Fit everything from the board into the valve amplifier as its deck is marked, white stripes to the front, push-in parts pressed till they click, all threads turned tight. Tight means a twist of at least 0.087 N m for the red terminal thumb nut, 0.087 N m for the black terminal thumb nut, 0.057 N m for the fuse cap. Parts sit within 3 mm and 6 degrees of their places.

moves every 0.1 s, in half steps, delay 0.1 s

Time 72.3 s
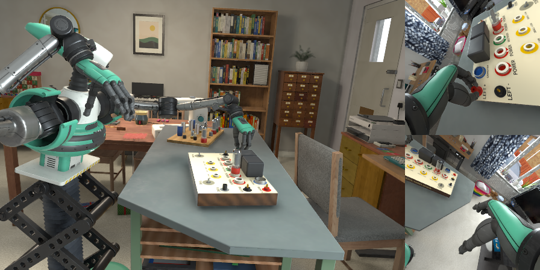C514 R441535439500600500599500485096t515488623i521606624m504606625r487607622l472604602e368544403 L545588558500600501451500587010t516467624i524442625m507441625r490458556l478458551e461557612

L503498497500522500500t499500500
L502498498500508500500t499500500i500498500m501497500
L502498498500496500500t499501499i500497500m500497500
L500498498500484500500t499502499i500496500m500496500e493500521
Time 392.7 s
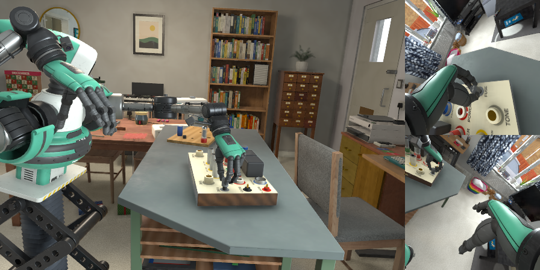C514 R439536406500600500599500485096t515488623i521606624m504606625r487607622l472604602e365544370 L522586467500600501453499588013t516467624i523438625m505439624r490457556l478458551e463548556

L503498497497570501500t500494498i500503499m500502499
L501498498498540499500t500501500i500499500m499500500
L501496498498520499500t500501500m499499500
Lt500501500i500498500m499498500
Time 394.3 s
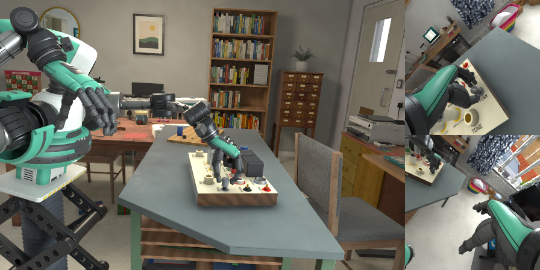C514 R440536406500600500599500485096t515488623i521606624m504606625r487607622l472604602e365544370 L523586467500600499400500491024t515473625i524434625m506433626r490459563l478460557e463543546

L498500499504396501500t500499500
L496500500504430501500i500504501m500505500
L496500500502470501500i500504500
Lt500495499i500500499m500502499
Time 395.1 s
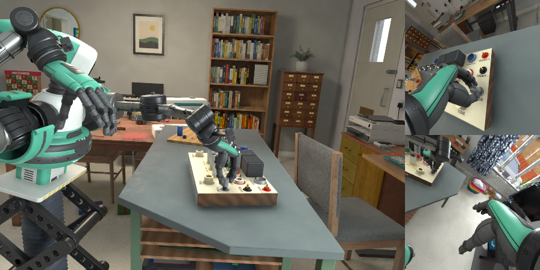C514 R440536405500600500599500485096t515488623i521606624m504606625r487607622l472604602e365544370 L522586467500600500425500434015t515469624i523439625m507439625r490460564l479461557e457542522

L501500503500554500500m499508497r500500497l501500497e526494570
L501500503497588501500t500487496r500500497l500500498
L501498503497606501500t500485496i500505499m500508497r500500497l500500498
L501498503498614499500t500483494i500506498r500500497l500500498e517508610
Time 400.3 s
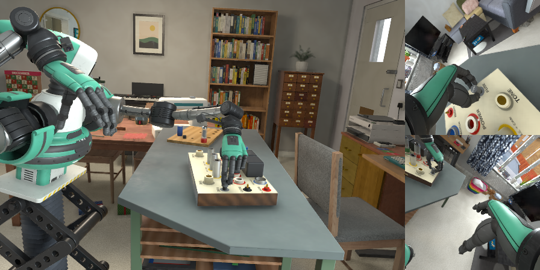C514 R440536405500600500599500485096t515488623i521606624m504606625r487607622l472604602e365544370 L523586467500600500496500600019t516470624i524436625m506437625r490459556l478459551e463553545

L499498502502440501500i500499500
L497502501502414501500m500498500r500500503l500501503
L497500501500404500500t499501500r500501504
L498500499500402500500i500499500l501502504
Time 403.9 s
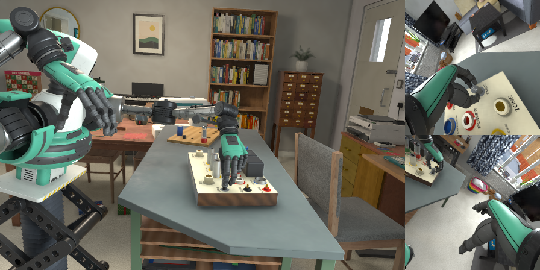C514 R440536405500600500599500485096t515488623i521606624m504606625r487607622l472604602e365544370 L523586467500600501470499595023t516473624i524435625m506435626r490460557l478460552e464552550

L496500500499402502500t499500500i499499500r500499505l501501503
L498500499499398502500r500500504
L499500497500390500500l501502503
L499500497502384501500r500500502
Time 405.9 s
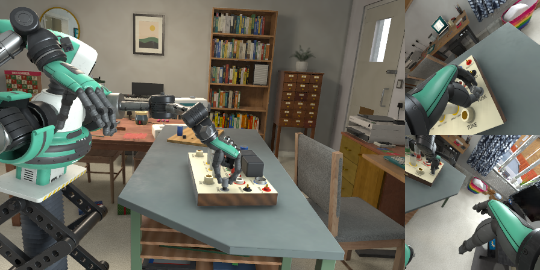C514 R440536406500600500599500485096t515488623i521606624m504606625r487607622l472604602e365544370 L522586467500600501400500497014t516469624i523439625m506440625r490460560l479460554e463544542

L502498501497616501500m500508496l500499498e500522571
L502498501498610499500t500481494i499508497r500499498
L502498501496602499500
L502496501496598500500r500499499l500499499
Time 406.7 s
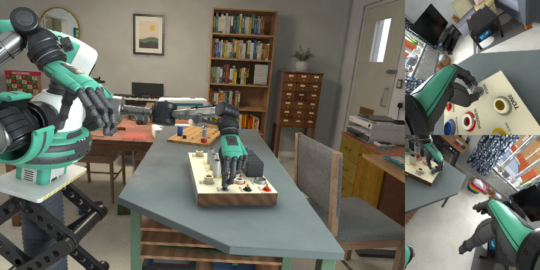C514 R440536405500600500599500485096t515488623i521606624m504606625r487607622l472604602e365544370 L523586467500600500488500599014t517469624i523438625m507440625r490458557l478458551e464553549

L500496500500514500500t500501500m500499500
L500498500t499502499i500498499m500498499
L500498500499490502500t499502500i500498500m500497500
L500500500500470500500t499502500i500498500e502498533
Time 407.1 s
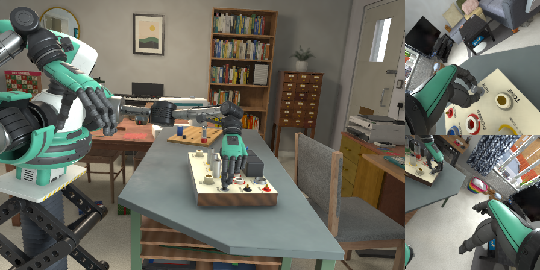C514 R440536405500600500599500485096t515488623i521606624m504606625r487607622l472604602e365544370 L523586467500600500496500600019t517471624i524436625m507438625r490459557l478459552e463552545

L499500502502438501500t500501500
L499500504502412501500t500501500m500498500r500500503l501501502
L497502501500402500500t499501500i500499500l501501504
L498500499500402500500r500499505l501501503
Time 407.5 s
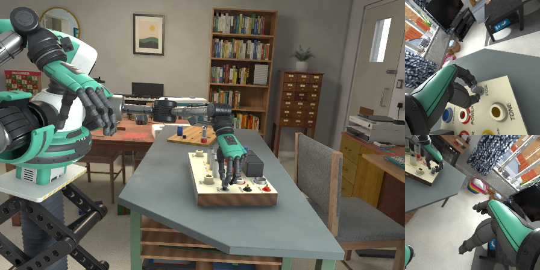C514 R440536406500600500599500485096t515488623i521606624m504606625r487607622l472604602e365544370 L523586468500600501449499586023t516473624i524435625m507435625r490459558l478460553e464551554

L499500497499396502500r500501505
L499498497500388500500r500501504l500500502
L498498499502382501500m500499500r500501503
L498498499502380501500r500500502
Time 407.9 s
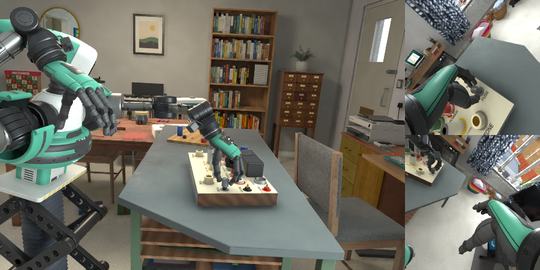C514 R440536406500600500599500485096t515488623i521606624m504606625r487607622l472604602e365544370 L523586467500600500403500526024t515473625i524434625m507434625r490460564l478460556e464547553

L499500497502384501500t500494500i500503500m500505500l501501503
L499500497502390501500m500505500
L496500499502406501500t500499500i500503501m500505500
L496500500502446501500i500504500m500504500
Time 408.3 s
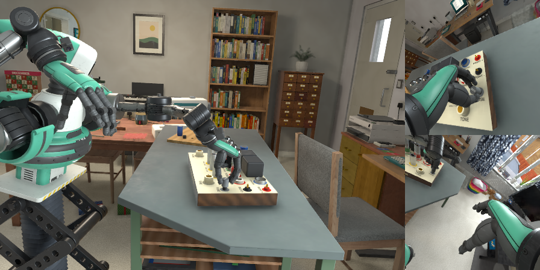C514 R440536405500600500599500485096t515488623i521606624m504606625r487607622l472604602e365544370 L523586467501600499415500447019t515471625i524436625m507438625r490460566l479461559e461545532

L497502501502482501500i500505500m499500500
Lt501493499i500501500m499502499
Lt501488497i499502499m499504498r500500498l500499498
Lr500500497l501500497
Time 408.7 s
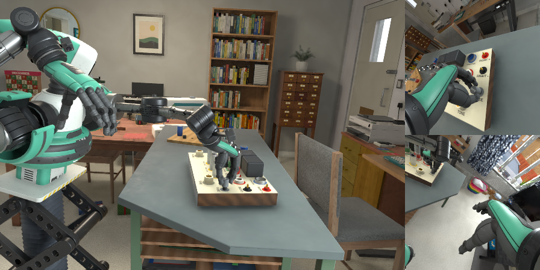C514 R440536406500600500599500485096t515488623i521606624m504606625r487607622l472604602e365544370 L523586467501600500425500434016t515470625i524439626m506439625r490460566l479461559e457545523

Lt501489497i499504498m500505498l501500497
L501500503500530500500t500487496i499506497m500506497r500500497l501500497e517494543
L501500503499570502500r500500497
L501498503499598502500t501486495i499506498m500507497r500500497l500500498
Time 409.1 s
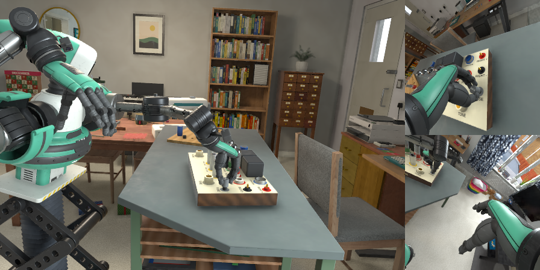C514 R440537405500600500599500485096t515488623i521606624m504606625r487607622l472604602e365544370 L522586467500600500415501447014t515468624i523439624m506439625r490460562l480461556e459544526

L501498503498610499500t501484495i499507498r500500497l500500498e523506612
L501498503498616499500t501482494i499508498m500508497l500500498
L501498503498618499500t501480494r500499498l500499498
L502496501496616500500t500481494
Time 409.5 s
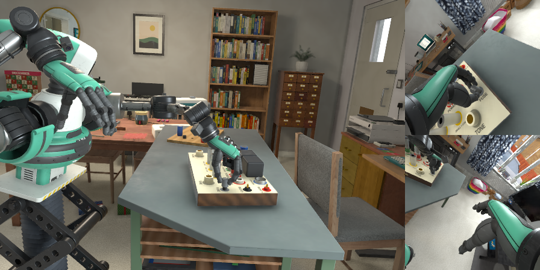C514 R439536406500600500599500485096t515488623i521606624m504606625r487607622l472604602e365544370 L522586467500600501403499524014t516468624i524439625m506440625r491460559l479461553e463546548

L502496501496610500500i499509497r499499498l500499499e499526536
L502496501496606499500
L503496499496602499500
L503496499496598499500t500484495i498508498r500499499l500499499
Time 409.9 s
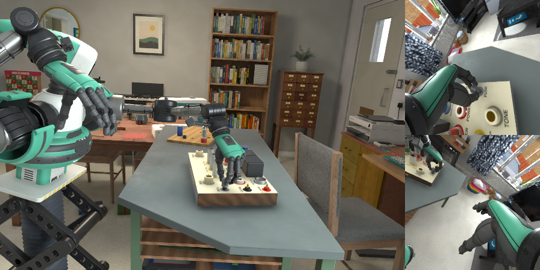C514 R440536406500600500599500485096t515488623i521606624m504606625r487607622l472604602e365544370 L522586467500600501450499586013t516468624i524439625m506439625r490459557l479460552e463551556

L503496499496576499500t500493498i499504499m500504499r500499500
L503496499498548499500t500500499i500499500m500499500r500500501l500500501
L501496498500524500500t500501500r500501501l500501501
L500496500500510500500t499501500i500498500m500498500
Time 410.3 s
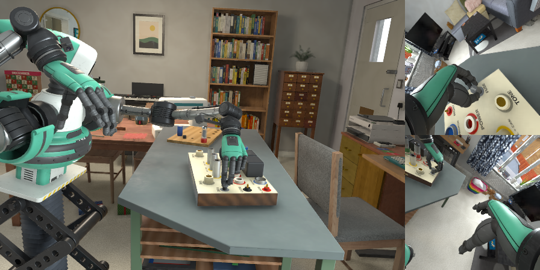C514 R440536405500600500599500485096t515488623i521606624m504606625r487607622l472604602e365544370 L523586467500600500495500600016t517470624i524438625m506439625r490459557l478459552e463553546

L500496500498498499500t499501500i500498500m500497500
L500498500500486500500t499502500i500497500m500496500
L499500502502458501500i500498500e504500545
L499500502502426501500i500499500r500500501l501500501
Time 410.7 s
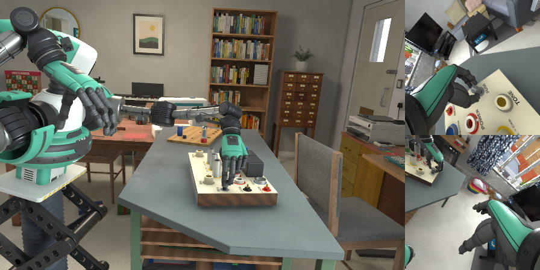C514 R440536406500600500599500485096t515488623i521606624m504606625r487607622l472604602e365544370 L523586467500600500489500599022t516472624i524435625m506435625r490460558l478460552e463553546

L499500502500406500500m500499500r500500502l501502503
L498498499500402500500i500499500r500499505l501501505
L496500499499400502500r500500504
L496500499499394502500l500500502
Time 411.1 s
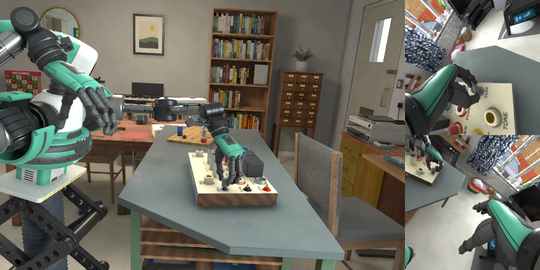C514 R440536406500600500599500485096t515488623i521606624m504606625r487607622l472604602e366544370 L523586467500600501429500571023t516472624i524434625m506434625r490459561l479461556e464550557

L499500497500386500500r500500502l500500502
L501500498502380501500i499500500r500500502
L501500498502380501500t499497500i499502500m500502500r500500503l500500502
L498498499502386501500t499495500i500504500m500505500
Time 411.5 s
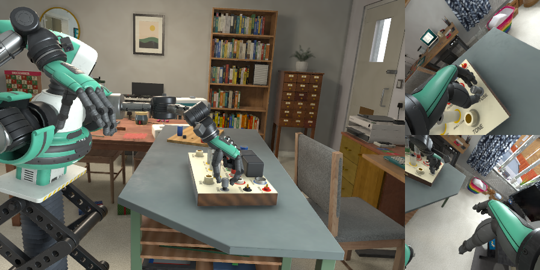C514 R440536406500600500599500485096t515488623i521606624m504606625r487607622l472604602e366544370 L523586467500600499400500495024t516472624i524434625m506434625r490460564l479461558e464546547

L496500499502392501500t500499500i500504500
L496500499504420501500i500504500m500505500
L496502500504462501500t501498499m500501500
Lt501492498m500502499
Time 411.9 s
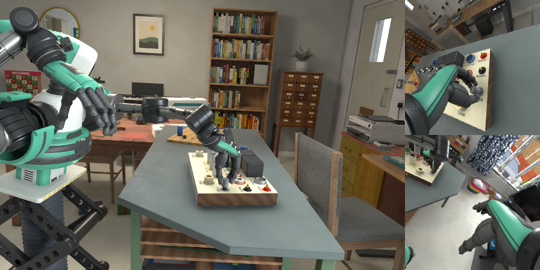C514 R440536405500600500599500485096t515488623i521606624m504606625r487607622l472604602e366544370 L523586467501600500424500435018t515472625i524438625m506438626r490460566l478461559e458545524

Lt501486496i499504498m500505497r500500497l501499498
Lt501486496i499505498
Lt501486496m500506498r500500497l501499497
L500500500500510500500i499506498r500500497e505494515
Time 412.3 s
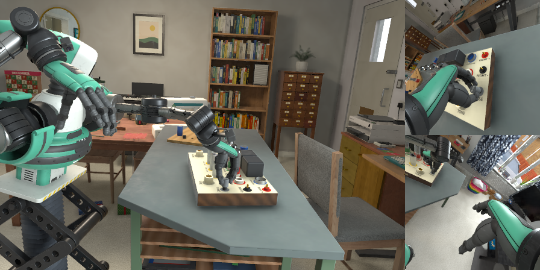C514 R440536405500600500599500485096t515488623i521606624m504606625r487607622l472604602e365544370 L522586467500600500425500434014t515468624i524439625m506439625r490460563l479460557e457545522

L502498501498546499500l500500498e523494563
L501498503498582499500t501486496m499507497r500500497l500500498
L501500503497604501500t501484495i499506498l500500498
L501500503499614502500t501482495i499507498m500508497r500499497l500499498e518510612
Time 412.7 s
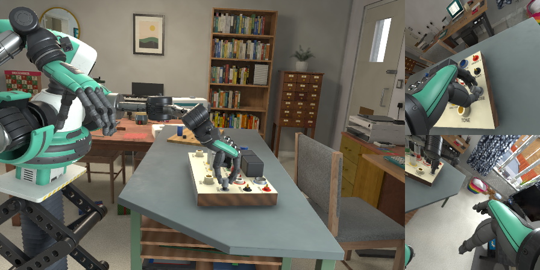C514 R439536405500600500599500485096t515488623i521606624m504606625r487607622l472604602e365544370 L522586467500600500405500470014t516468624i524439625m506439625r490460560l479460555e461545534

L501498503498618499500t501481494i499508498l500499498
L502498501498618499500r500499498l500499498
L502498501498614499500i498508497m499508496r499499498l500499498
L502498501496608499500
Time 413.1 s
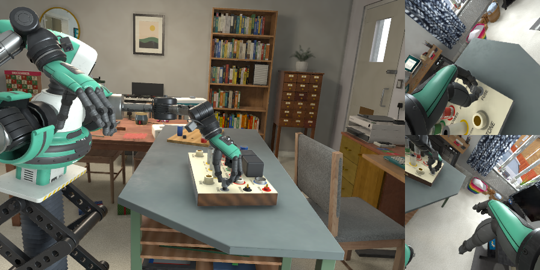C514 R440536406500600500599500485096t515488623i521606624m504606625r487607622l472604602e365544370 L522586467500600501415499552014t516467624i524439625m507439625r490459557l478459552e464548554

L504496500496604500500
L504496500497602501500
L503496499496594499500t500488496i499506498m500505498r500499500
L503496499496564499500t499497500i500501500m500501500r500499500
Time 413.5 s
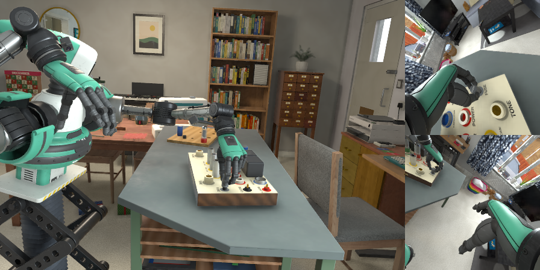C514 R440536406500600500599500485096t515488623i521606624m504606625r487607622l472604602e365544370 L523587467500600501473499596014t516467624i523438625m506439624r490458556l478458551e464553552

L503496499498534499500t499501500i500499500m500499500r500501500
L503496499498516499500t499501500i500499500m500498500r500501500
Lt499501500i500498500m500498500
L500498500500492500500t499501499i500497500m500497500e502494512
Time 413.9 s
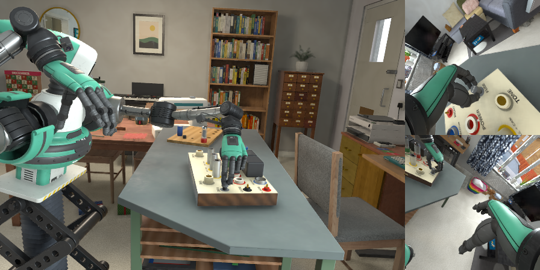C514 R440536406500600500599500485096t515488623i521606624m504606625r487607622l472604602e365544370 L523586467500600500497500600018t516470625i523437625m506438625r490459556l478458551e463553545

L500500500500474500500t499502499
L499500502502440501500i500500499
L499500502501414503500i500501500
L497498501500404500500i500500501m500499500r500500503l500501503
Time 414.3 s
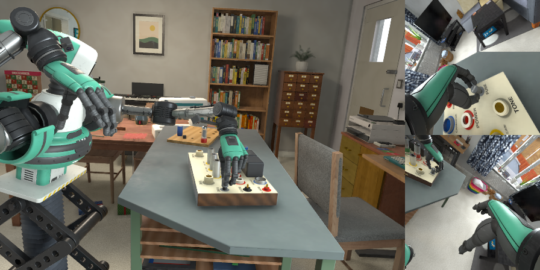C514 R440536405500600500599500485096t515488623i521606624m504606625r487607622l472604602e365544370 L523586467500600501467499594022t515472624i523435625m506435625r490459556l478458551e464553551

L496500499500402500500r500501503
L496500499500396500500i500499500m500499500r500501507l501502506
L498500499500388500500t500501501l500501503
L501498498500382500500l500500503
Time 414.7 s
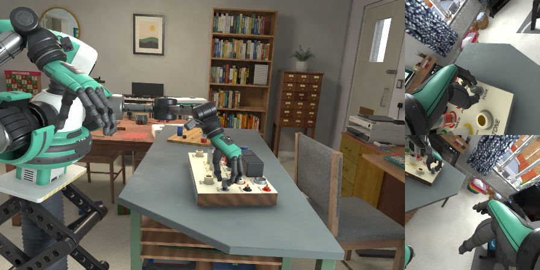C514 R440536406500600500599500485096t515488623i521606624m504606625r487607622l472604602e365544370 L522586467500600500412500547023t515472624i523434625m506434625r490460562l478460556e464549556

L501498498502380501500r500500502l500500502
L499500497502384501500t500495500i500504500m501504501r500500502l501501503
L499500497502390501500t500494499r500500502e473488382
L498500499502404501500t500499500i500505500m500505500
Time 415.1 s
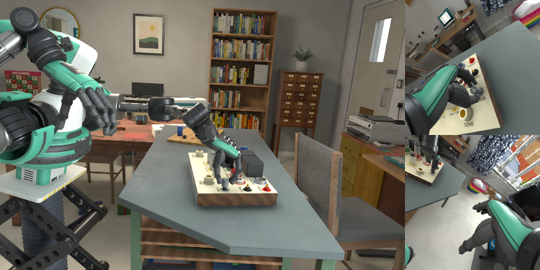C514 R440536405500600500599500485096t515488623i521606624m504606625r487607622l472604602e365544370 L523586467501600499406500465021t515472625i523436625m506436625r490460565l478461559e462546539

L496500500502440501500t500498499m500502499
Lt501492498i500502499m500503498r500500499l500500499
Lt502485496i499505498m500506497r500500497l500500498
Lt502479494i499508497m499509496l501500497
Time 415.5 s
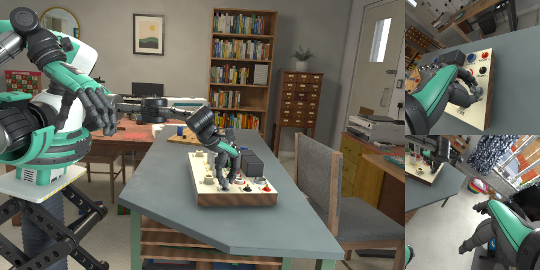C514 R440536405500600500599500485096t515488623i521606624m504606625r487607622l472604602e366544370 L522586467501600500425500434016t515470624i524439625m507438625r490460565l479461559e458545523

L499498502501510503500t502481494r500500497l501499497
L502498501500546500500i499509497m499509496r500500497
L501500503498582499500t501482494r500500497l501499498e533502601
L500498504498604499500r500500497l500500498
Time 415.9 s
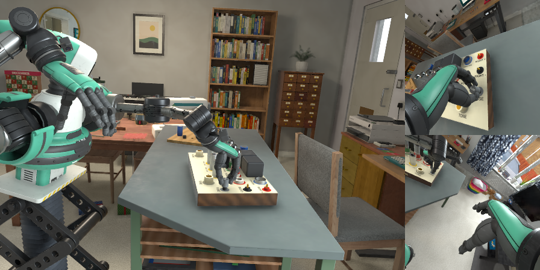C514 R440536405500600500599500485096t515488623i521606624m504606625r487607622l472604602e365544370 L522586467500600500412501452013t515468624i524440625m506439625r490460562l479460556e459545528

L501498503499614502500m500509497l500500498
L501498503499618502500t500481493m500508497r500499497l500500498e509516598
L502498501498618499500
L502498501496614499500r500499498l500499498
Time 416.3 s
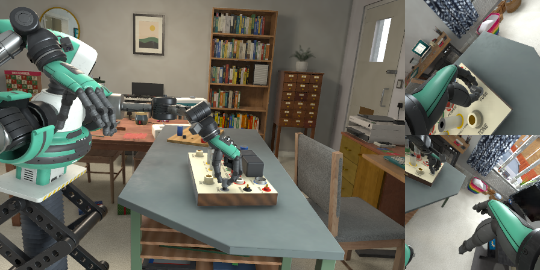C514 R440536405500600500599500485096t515488623i521606624m504606625r487607622l472604602e365544370 L522586467499600501406499533013t516468624i524440625m506439625r490459558l479460553e464547550

L502496501496608500500
L504496501496604500500
L504496501496602499500r499499499l500499499
L503496499496594499500t499488496i499505498m500506498r500499499
